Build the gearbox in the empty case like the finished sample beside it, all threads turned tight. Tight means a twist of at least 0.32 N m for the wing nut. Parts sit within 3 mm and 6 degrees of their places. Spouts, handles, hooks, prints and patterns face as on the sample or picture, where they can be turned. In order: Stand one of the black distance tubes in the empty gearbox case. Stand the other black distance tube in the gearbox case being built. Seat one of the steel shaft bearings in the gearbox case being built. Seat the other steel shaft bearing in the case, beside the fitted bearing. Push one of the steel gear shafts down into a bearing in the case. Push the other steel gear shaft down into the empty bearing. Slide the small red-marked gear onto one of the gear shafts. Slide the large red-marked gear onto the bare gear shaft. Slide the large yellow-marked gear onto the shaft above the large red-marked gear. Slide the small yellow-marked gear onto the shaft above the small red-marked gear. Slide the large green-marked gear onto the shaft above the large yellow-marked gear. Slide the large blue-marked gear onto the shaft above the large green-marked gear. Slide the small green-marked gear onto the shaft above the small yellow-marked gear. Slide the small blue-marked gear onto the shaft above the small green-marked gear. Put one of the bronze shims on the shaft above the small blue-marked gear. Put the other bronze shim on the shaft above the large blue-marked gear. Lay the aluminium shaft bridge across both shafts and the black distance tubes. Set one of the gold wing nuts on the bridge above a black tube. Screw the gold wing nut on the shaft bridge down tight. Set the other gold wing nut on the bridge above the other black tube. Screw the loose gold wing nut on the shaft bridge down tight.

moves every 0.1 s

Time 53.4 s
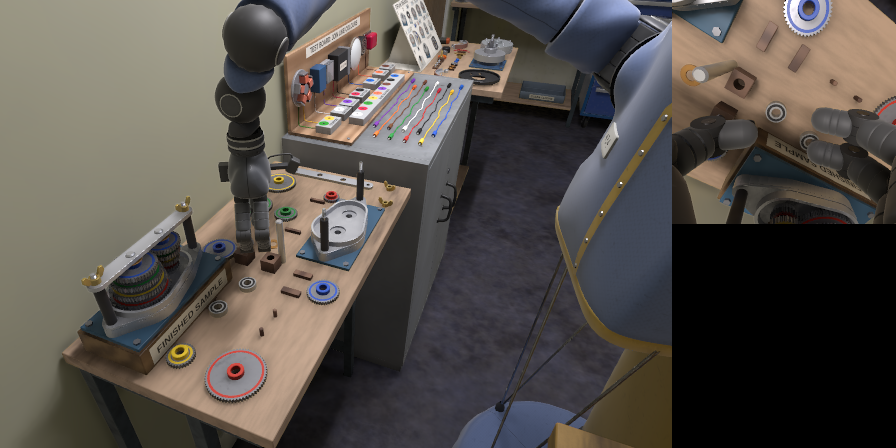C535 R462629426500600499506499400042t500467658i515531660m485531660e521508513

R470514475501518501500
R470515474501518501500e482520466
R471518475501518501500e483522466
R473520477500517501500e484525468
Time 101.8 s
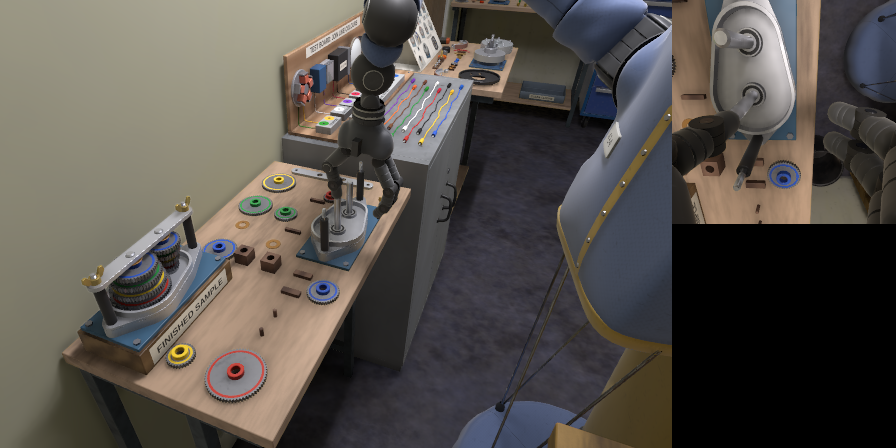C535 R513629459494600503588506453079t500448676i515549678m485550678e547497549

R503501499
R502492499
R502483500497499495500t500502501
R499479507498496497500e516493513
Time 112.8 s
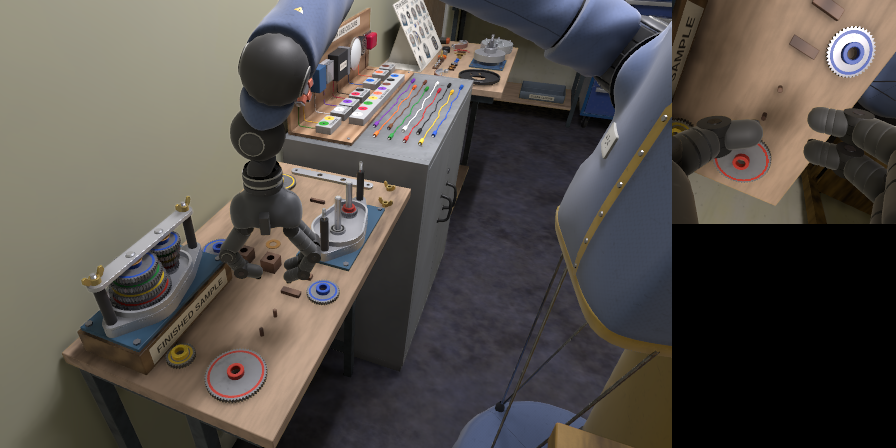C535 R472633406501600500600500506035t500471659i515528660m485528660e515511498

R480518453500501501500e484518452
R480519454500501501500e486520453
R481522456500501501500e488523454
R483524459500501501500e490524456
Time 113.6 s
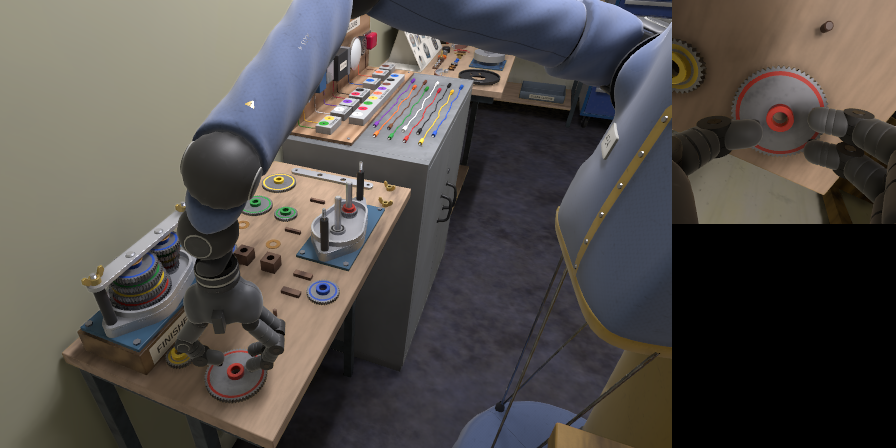C535 R458653375501600500600499503035t500471659i515528660m485528660e506527464

R500505499
hold
hold
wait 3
R501499500
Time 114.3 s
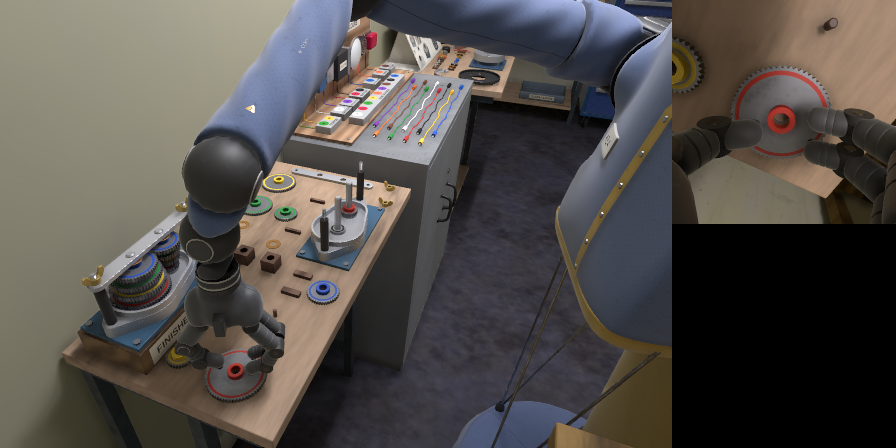C535 R458654375500600500600500504035t500471659i515528660m485528660e506528464

hold
R501499500
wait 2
R500503500500501500500
R499507500
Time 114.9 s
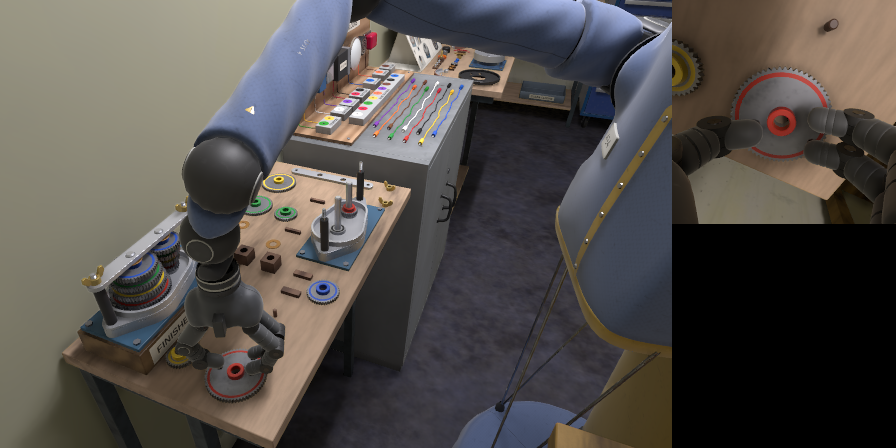C535 R458655375500600500600500503035t500471659i515528660m485528660e506529464

R500509500
R500508500t500506500i500495500m500495500
R501506500
R501503499i500495500m500495500
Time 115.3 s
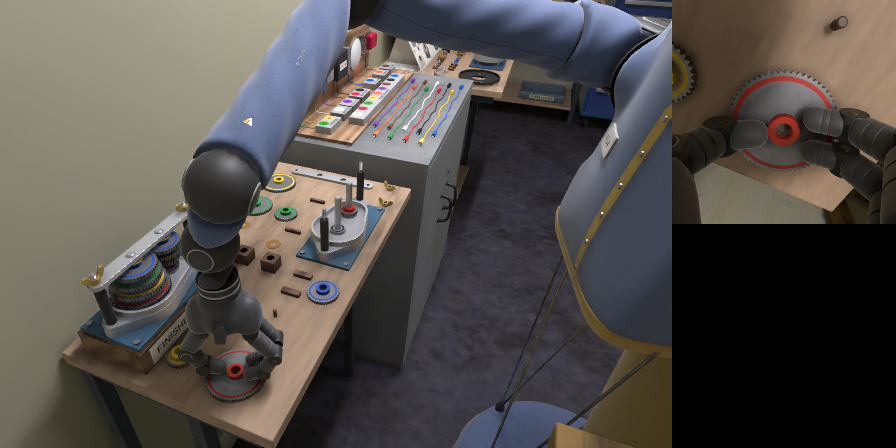C535 R458659375500600500600500503026t500476659i515524660m485524660e505532464

Rt500503500i500494500m500494500
Rt500497500i500495500m500495500
Ri500495500m500494500
Ri500494500m500494500
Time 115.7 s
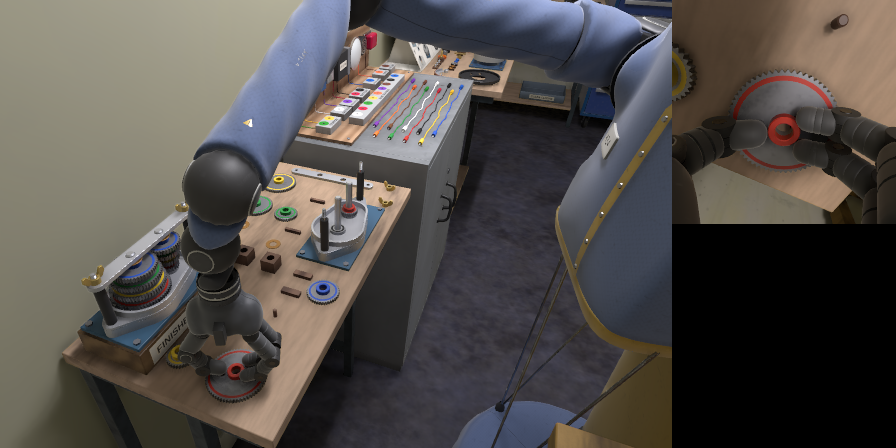C535 R458659375500600500600500503022t500474659i515518660m485518661e505532464

R501499500i500495500m500494500
Ri500494499m500500499
Ri500494499
Rt500506498i500497498m500497498
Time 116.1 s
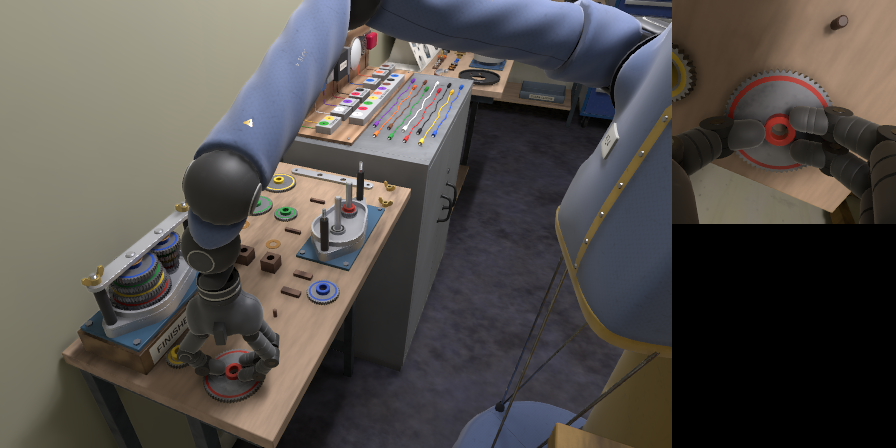C535 R458659375500600500600500503019t500473659i515513661m485516660e505532464

Rt500512495i500494496m500491497
Rt500517492i500491494m500487495
Rt500515493i500490494
R501498499t500516492i500488493m500486493
R501496499t500518491i500486492m500484492
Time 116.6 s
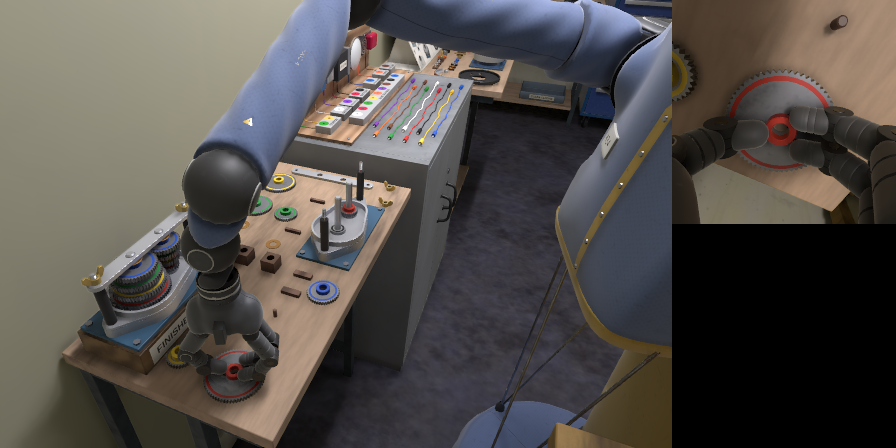C535 R458658375500600500600500503016t500476659i515514661m485516661e505532464

R501493500t500517491
R501488500t500516491i500487492m500485492
R502482501t500518490i500486492m500484491
R503475504t500519488i500485490m500482489
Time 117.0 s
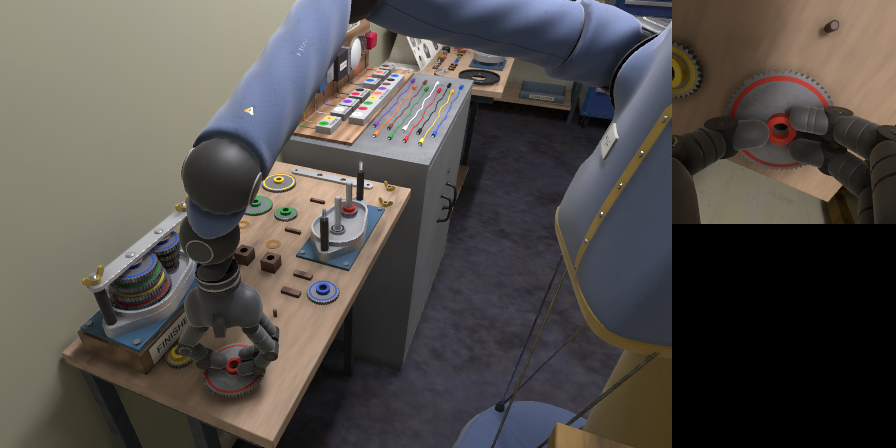C535 R458654376500600500600500503016t500476660i515514661m485515661e506529465

R507470513t500520488i500484490
R512467523m500481489e507476527
R517468534e508476535
R520469540e510477542
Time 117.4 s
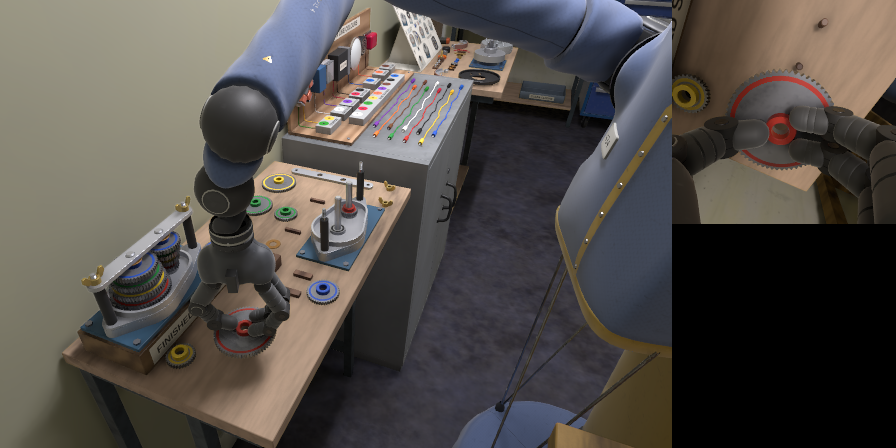C535 R464641387499600500600501503016t500476660i515514661m485515661e509519476

R521472543e511481545
R522474543e513482546
R523476544e515484546
R524478544e516486546
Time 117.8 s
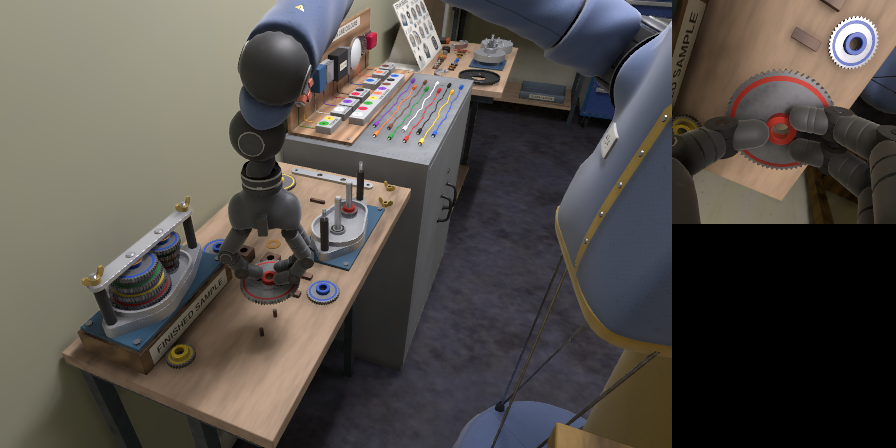C535 R472632403499600499600501503016t500476660i515514661m485515661e515511497

R524480545e518487546
R523482545e519489545
R523483546e521490545
R524484546e523491545
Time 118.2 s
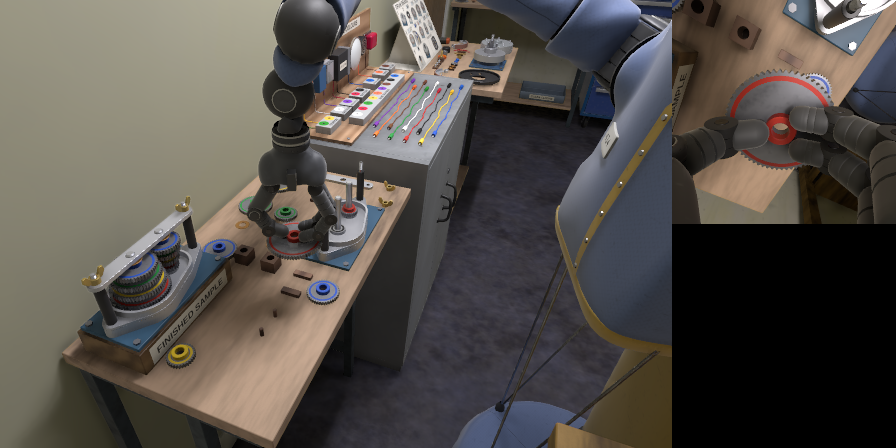C535 R483624426499600499600501503016t500476660i515514661m485515661e524505517

R524486546e525492545
R524487547e527494545
R524489548i500485491m500481488e529496545
R524492548e530499544
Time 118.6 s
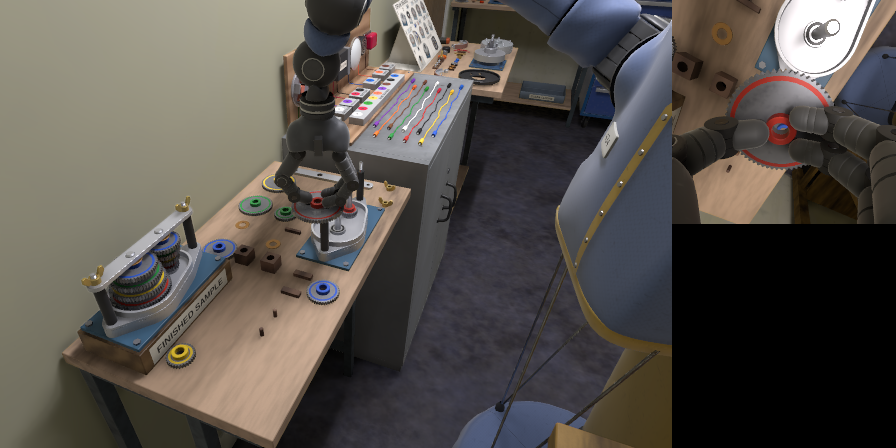C535 R493620446499600499600501503016t500476660i515514661m485515661e536502537

R523496547e530502543
R522501544e529505541
R518507535e522508532
R513512525e513511522
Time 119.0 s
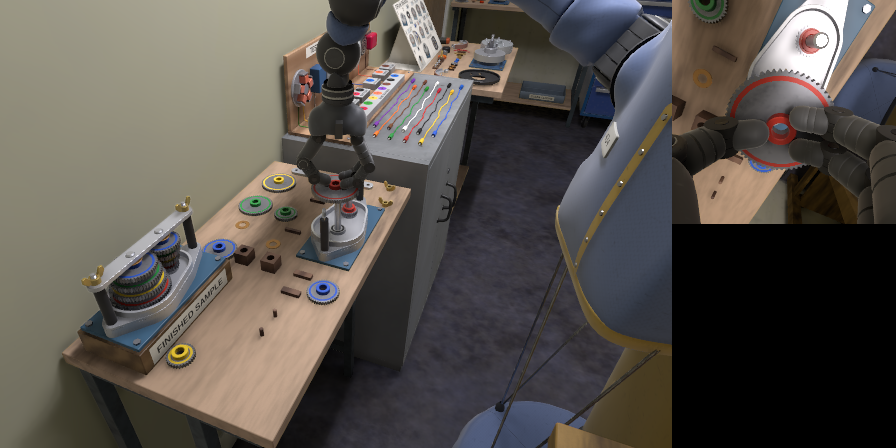C535 R502623464500600499600501503016t500476660i515514661m485515661e548503554

R508513512e504511512
R503510504e499510504
Re499505501
R501500499
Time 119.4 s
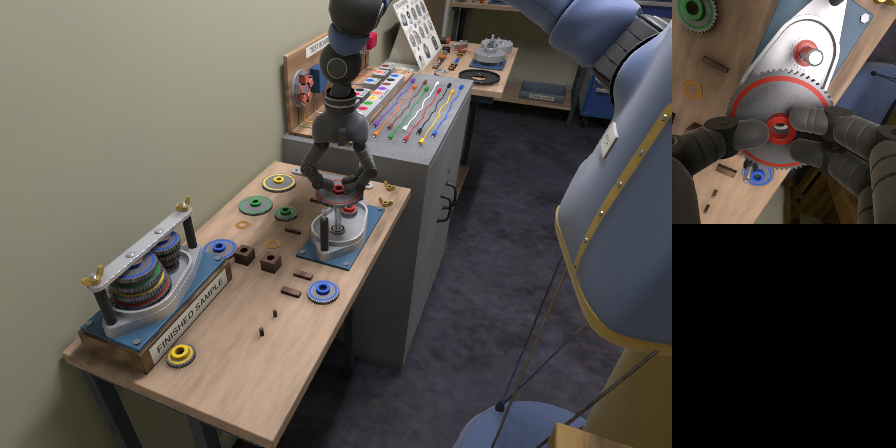C535 R503627466500600500600500503016t500476660i515514661m485515661e549507557

Rm500480487
hold
hold
R501497498
R501497497
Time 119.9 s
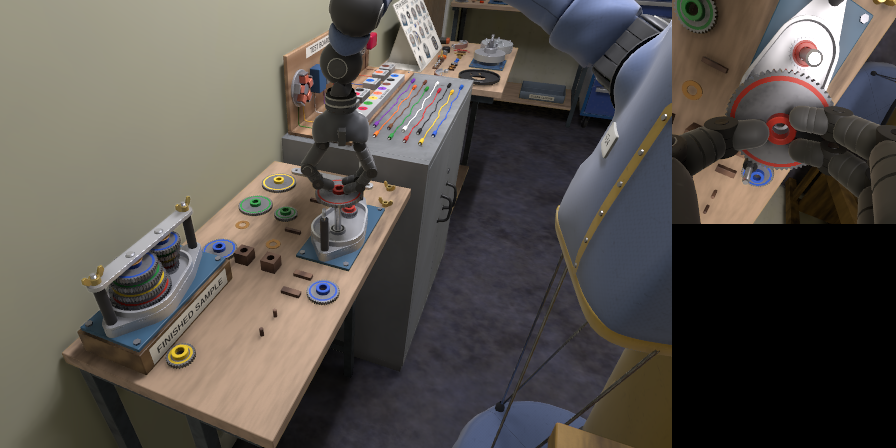C535 R503627466500600500600500503016t500476660i515514661m485515661e549507557

R501497497
hold
R501497498
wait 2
R501497499499500501500
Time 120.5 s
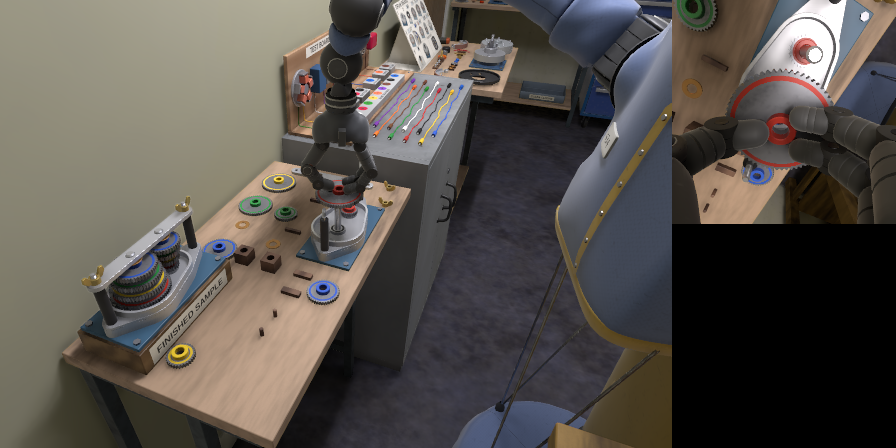C535 R503627465500600500600500503016t500476660i515514661m485515661e548506556

R501498500498500501500
R500500500498500501500
R499502500498500501500
R500505500498500501500
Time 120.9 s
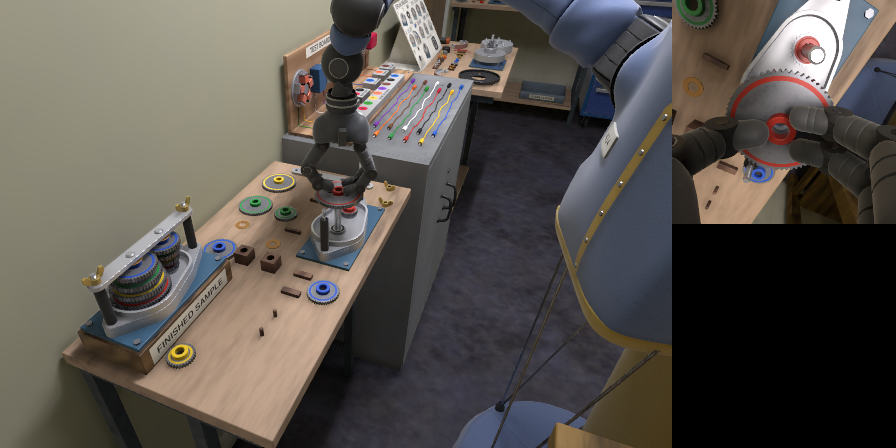C535 R502628466499600497600501503016t500476660i515514661m485515661e550508559

R501509499t500520488i500486492m500480486
R501515499
R501521499e493514500
R501526499e492516500
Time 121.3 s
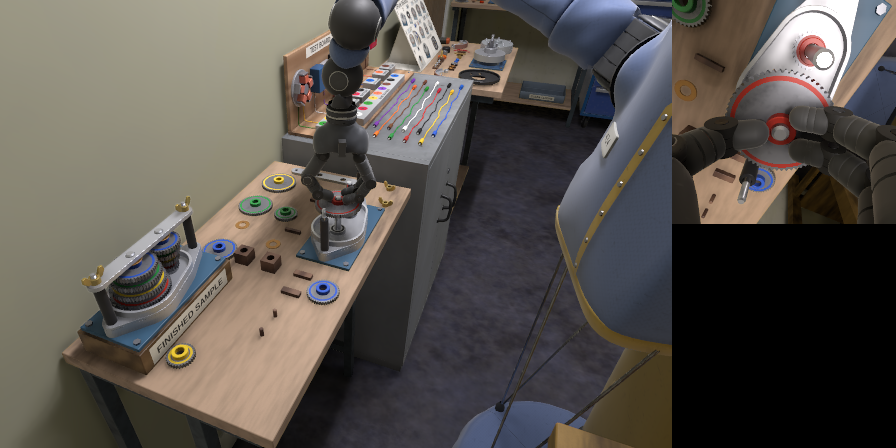C535 R502635466499600496600502503016t500476660i515513661m485515661e548513560

R500526499e492518501
R501524499e493518501
R501519499
R501513499
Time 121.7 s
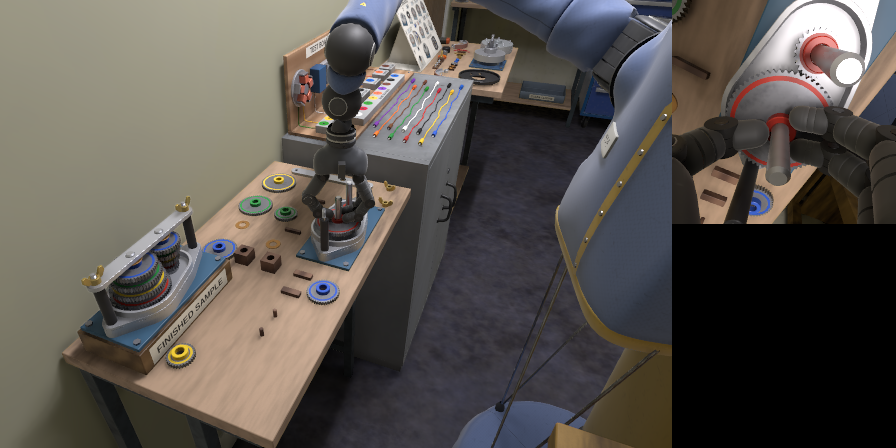C535 R502647466499600496600502503016t500476660i515513661m485515661e544520559

R501508499t500515492i500489494m500484490
R501502499t500505497i500496498m500494497
R501497499t500499500i500501500m500501500
Rt500498500i500502500m500502500
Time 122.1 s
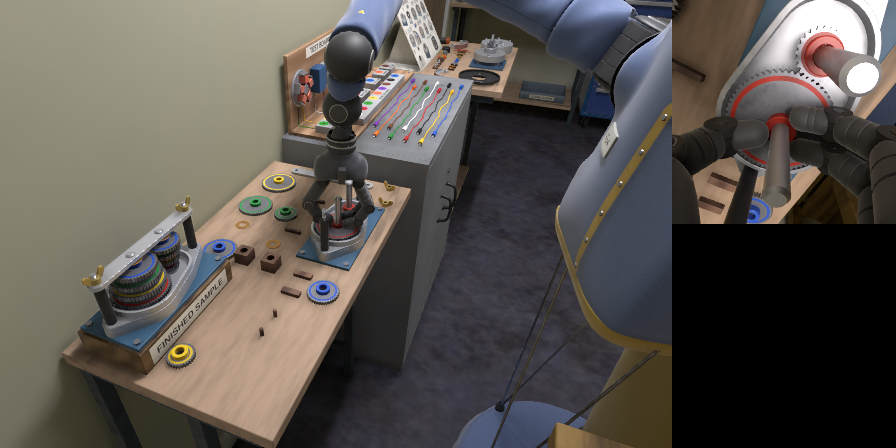C535 R502649466498600496600502503016t500476660i515514661m485515662e544522560

Rt500496500i500504500m500504500
Rt500494500i500509500m500508500
Rt500496499i500511499m500510499
Rt500500499i500508499m500507499
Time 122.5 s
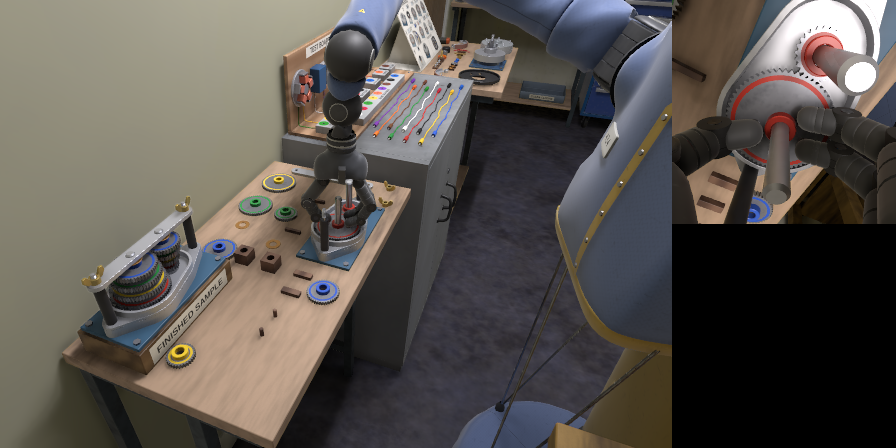C535 R502649466498600496600502503029t500470660i515522661m485522661e544521560

Rt500502499
hold
R501499500
Rt500501500
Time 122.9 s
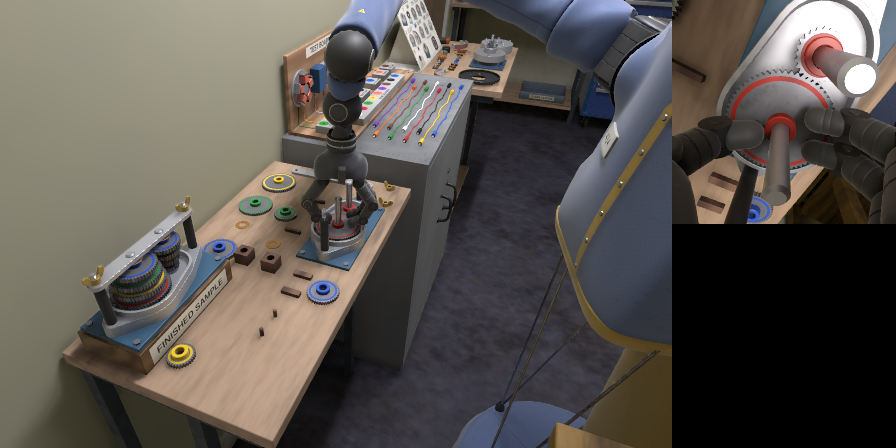C535 R502649466498600496600502503031t500472659i515526660m485526660e544521560

hold
hold
R501493499
R501487499
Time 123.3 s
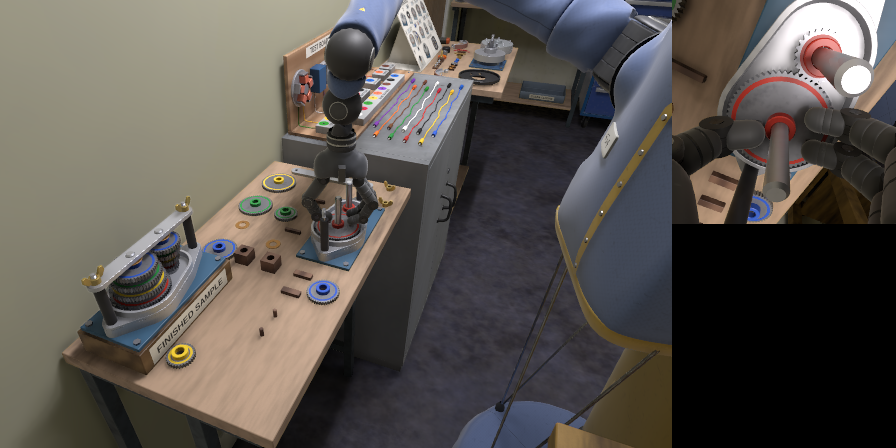C535 R502647466498600496600502503031t500473659i515526660m485526660e544521560

R501476498
R501466498e510480500
R500460498e513475501
R500461499t500498500i500502500m500502500
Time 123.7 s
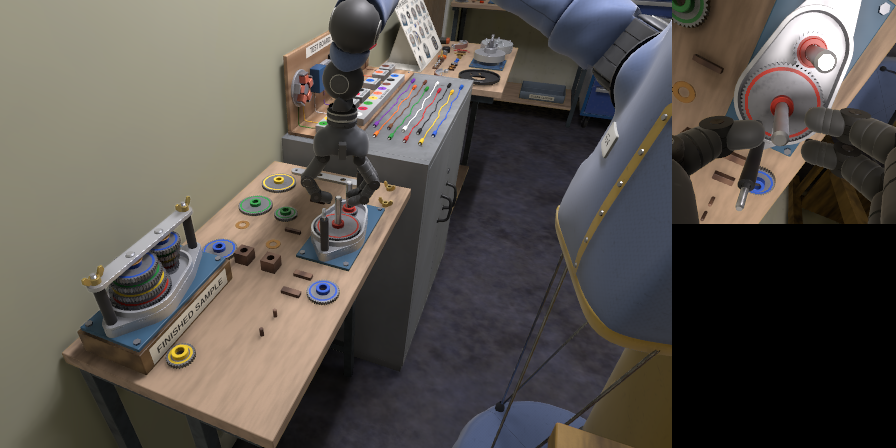C535 R502633466498600495600502503031t500473659i515526660m485526661e548513560

R497468504
R493478510501499500500t500498500
R486489522501498500500
R480496532501497499500
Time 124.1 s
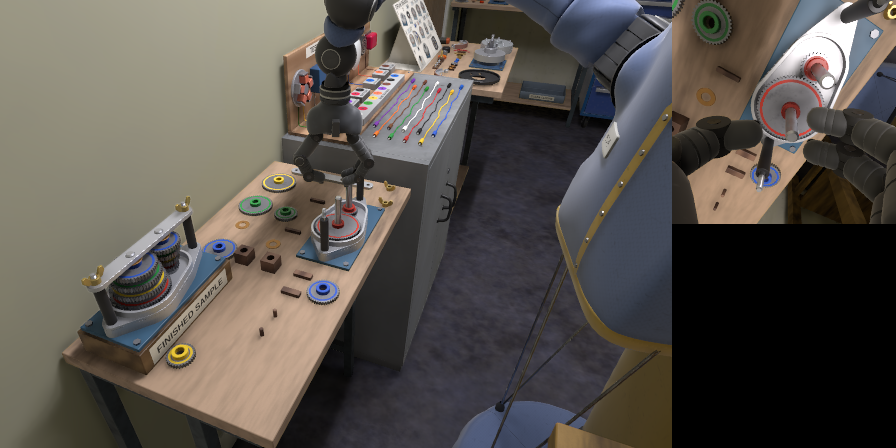C535 R498626473498600496600502505035t500471658i515528660m485528661e553508563

R475503540501497499500e512506515
R473507543501496500500e509507511
R472511544502496500500e507510512
R472513543502496501500e504512510
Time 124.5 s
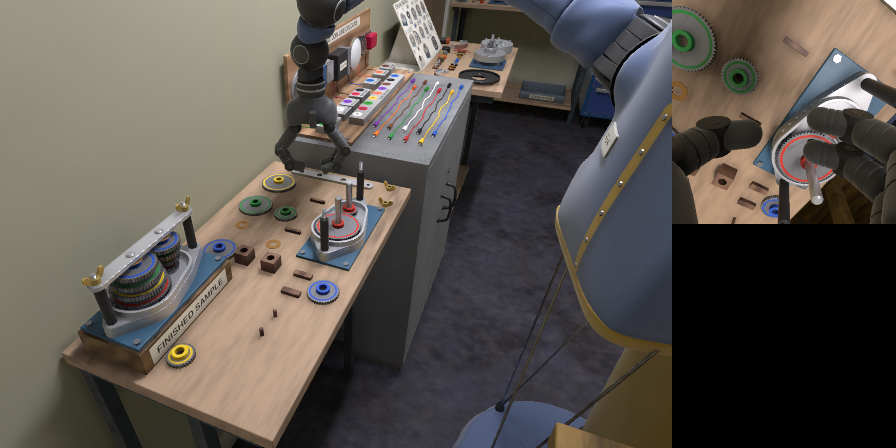C535 R486630492500600497599500511035t500471658i515528660m485528661e557511568

R472516543502497501500e502513508
R473518544502497501500e501513507
R473519543502497501500e498514505
R473520542502496501500e496514503
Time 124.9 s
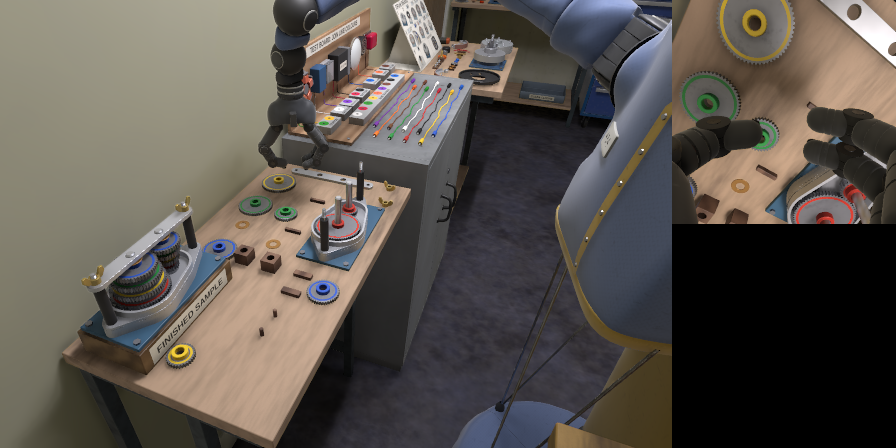C535 R474638511500600498599500515035t500471658i515528660m485528661e558516571

R474523540502496501500e494516502
R476525538502497501500e492516500
R480525532502498501500
R485524523501498501500
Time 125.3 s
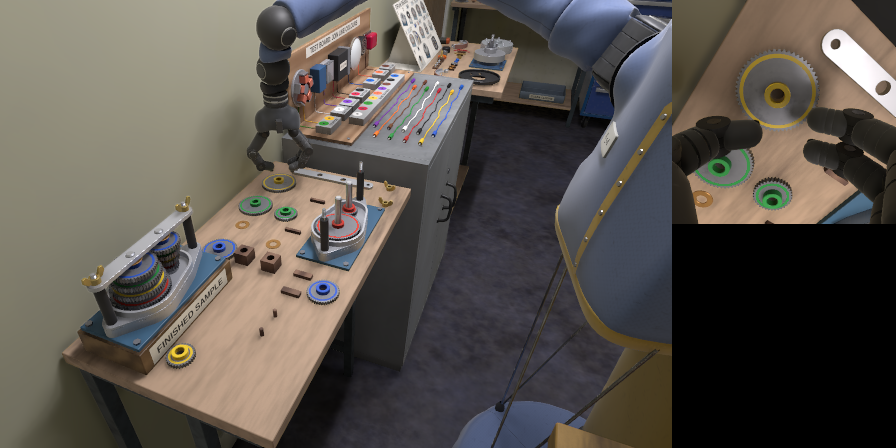C535 R464649527500600499598500520035t500471658i515528660m485528661e555522571

R491518513
R497512505
R499505500
hold
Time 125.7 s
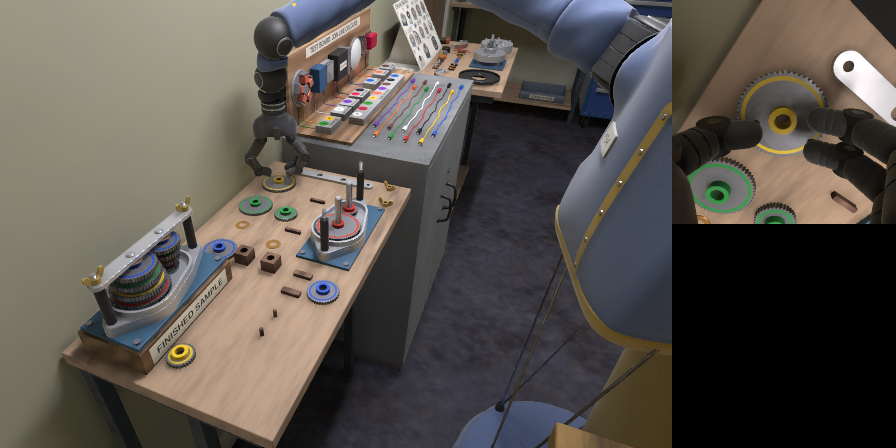C535 R462654529500600500598500520035t500471658i515528660m485528661e554526571

hold
hold
R501502499
R501507499
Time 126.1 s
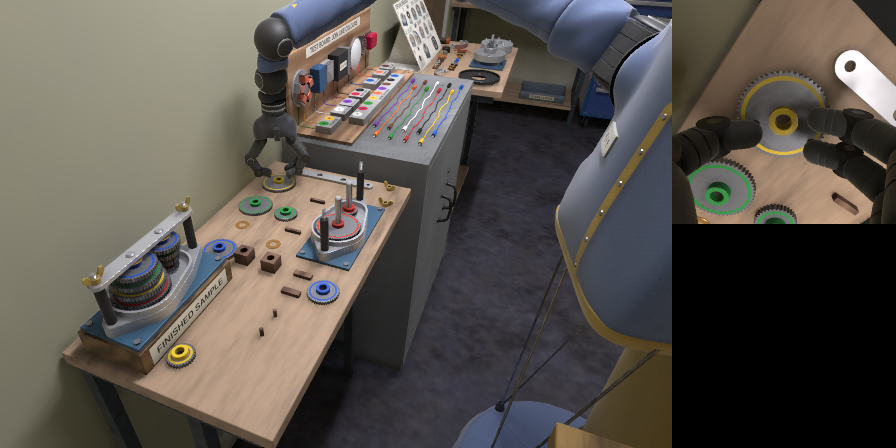C535 R462655529499600500598501520035t500471658i515528660m485528661e554526571

R501509499
R501508499t500505500i500495500m500495500e496513501
R501505499t500506500e497511501
R501502499i500495500m500494500e497508500
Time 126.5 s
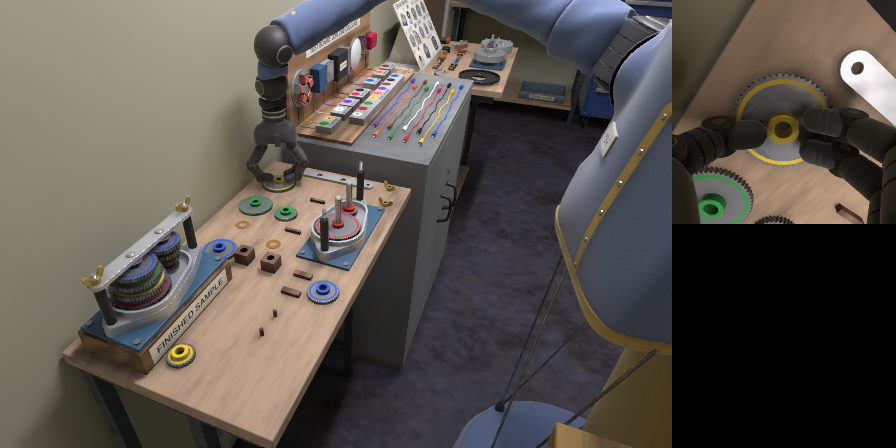C535 R462659529500600500598500520026t500475659i515524660m485524661e553529572

Rt500503500i500495500m500494500e497506499
Rt500499500i500495500m500494500
Rt500497500i500495500m500494500
Ri500495500m500494500
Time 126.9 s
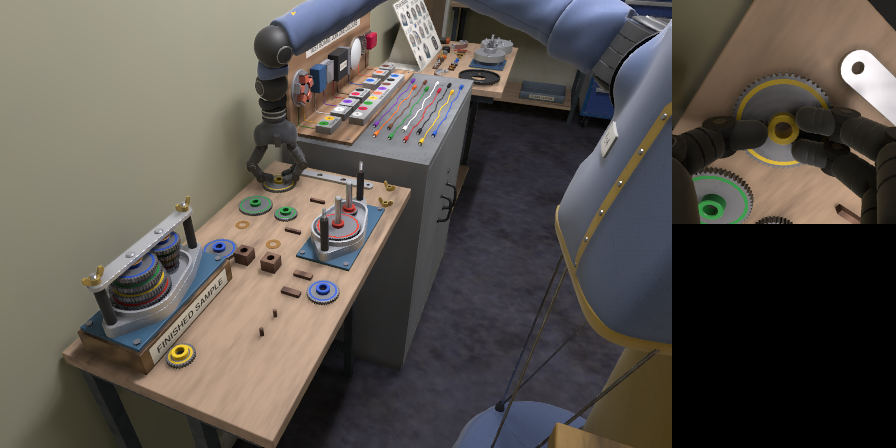C535 R462659529500600500598500520021t500474659i515518660m485517661e553530572

R501499499i500495500m500494500
Ri500495500m500499499
Ri500495500m500501499
Rt500506498i500497498m500496498
Rt500513495i500494495m500491496
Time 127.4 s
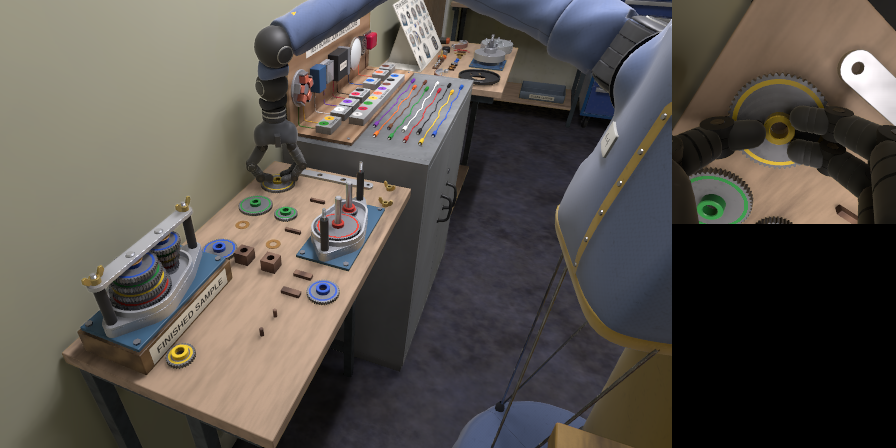C535 R462659529499600500598501520018t500473659i515514661m485514660e553530572

Ri500493495
Rt500513494i500491494m500490495
R501497499t500515493i500489493m500488494
R501495499
R501492499
R501488498t500516492i500487492m500486492
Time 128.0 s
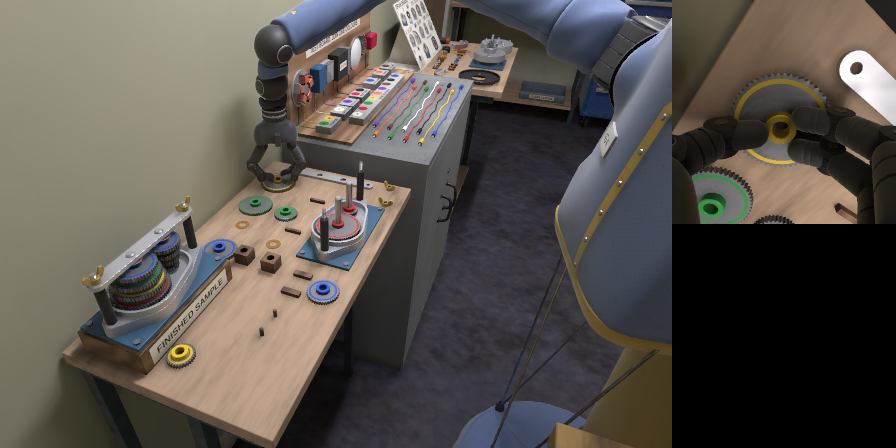C535 R462658530500600500598500520016t500476659i515515661m485514661e553529572

R503483495t500518490i500485491m500484491
R505478492501500500500t500519488i500484490m500483489
R509473484
R514470476
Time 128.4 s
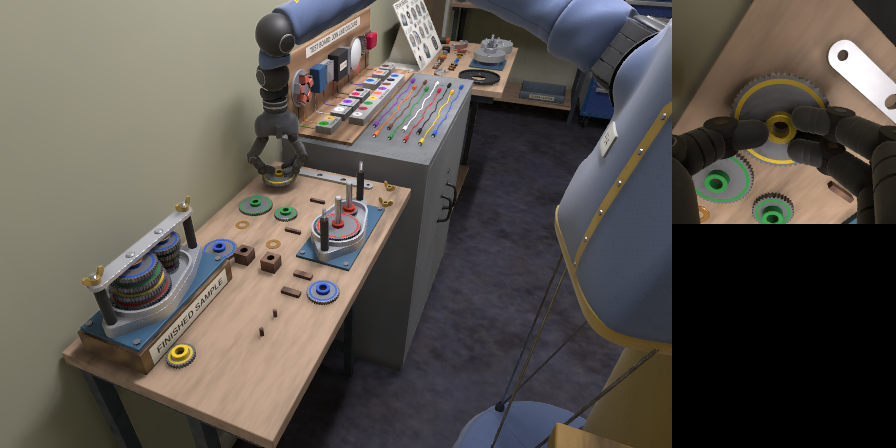C535 R464650526499600501598500520016t500476659i515515661m485514661e555525572

R520470468500501500500
R524471463500502499500
R525472460500502499500e501486495
R525474460e500486494
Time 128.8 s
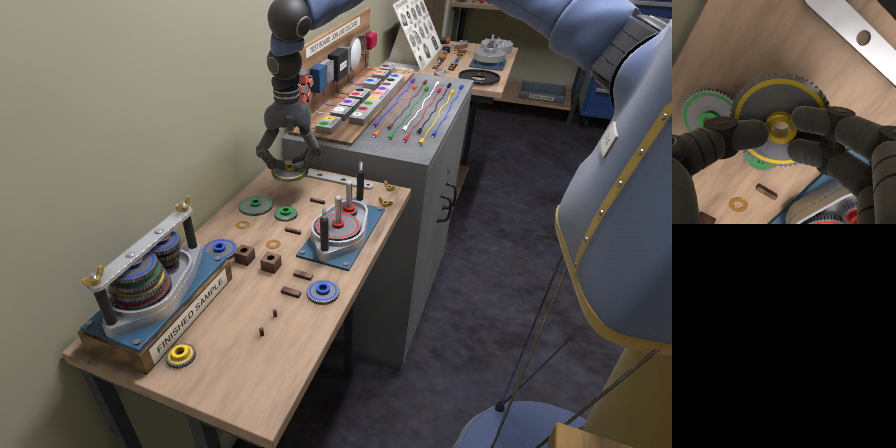C535 R474639512499600501598500518016t500476659i515515661m485514661e557519571

R526475459500501500500e500487494
R527477458499502499500e498489493
R527478457499502499500e496489491
R527480456500502499500e494486488
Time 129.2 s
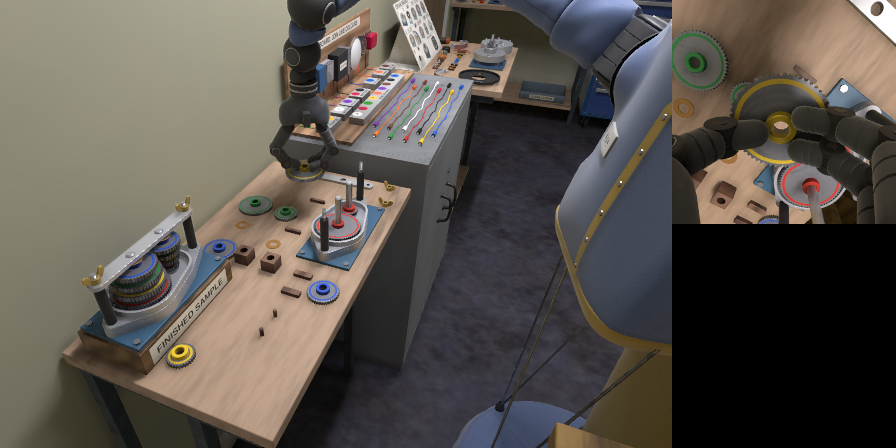C535 R485630495499600501599501516016t500476659i515515661m485514661e556513568

R527481456e495474481
R528483455500502500500e495473479
R528486456e493483483
R526491459499501499500e490492485
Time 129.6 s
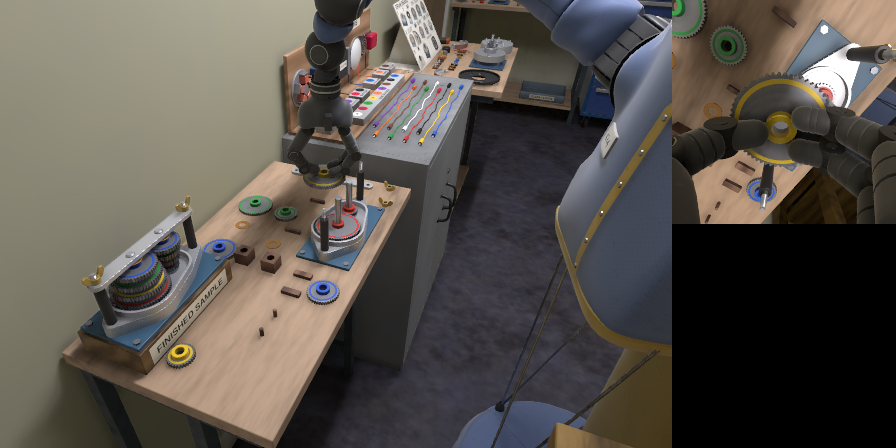C535 R496624476499600502599501514016t500476659i515515661m485514661e553503559

R521498467499501499500e489498488
R515504475e490503491
R509507485e492506496
R504507493e495507500
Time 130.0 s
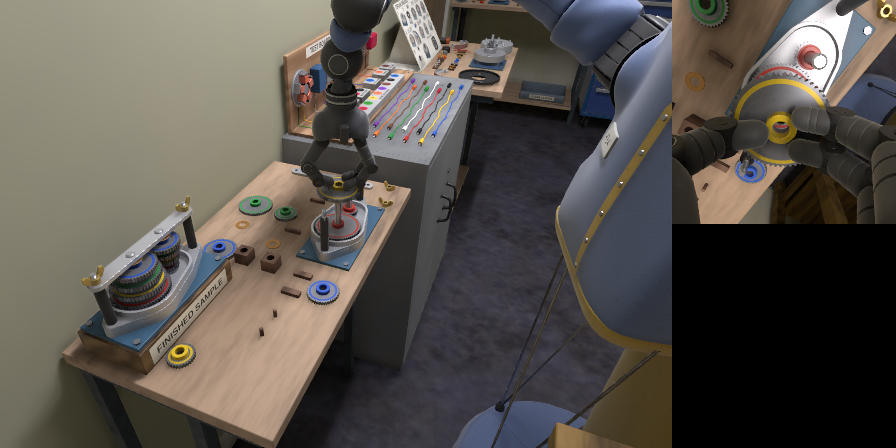C535 R503626466499600501599501513016t500476659i515515661m485514661e549502554

R502503498e498506501
Re500504502
hold
hold
